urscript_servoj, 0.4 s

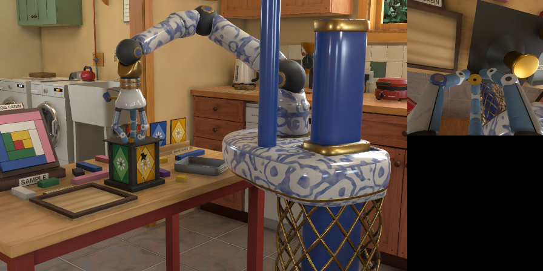R joints -25 57 72 101 -60 72 -156, 215 441 163, 5 -2 -100, 3 -100 2, 20, tips 0 -19 146, 16 8 146, -14 10 146. Torso joints 573. Base. Camera -1143 913 441, 87 -46 -19, -46 -89 0
servoj([-0.4371, 0.9866, 1.2644, 1.7647, -1.0518, 1.2504, -2.7251])
rq_move(219)
set_thumb([0.000, -0.019, 0.146])
set_index([0.016, 0.008, 0.146])
set_middle([-0.014, 0.010, 0.146])
set_torso([0.573])
set_base([0.000, 0.000, 0.0000])

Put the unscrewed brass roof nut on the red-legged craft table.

servoj([-0.4241, 1.0165, 1.3089, 1.7645, -1.0830, 1.2848, -3.0034])
rq_move(247)
set_thumb([0.000, -0.011, 0.143])
set_index([0.008, 0.000, 0.141])
set_middle([-0.008, 0.001, 0.142])
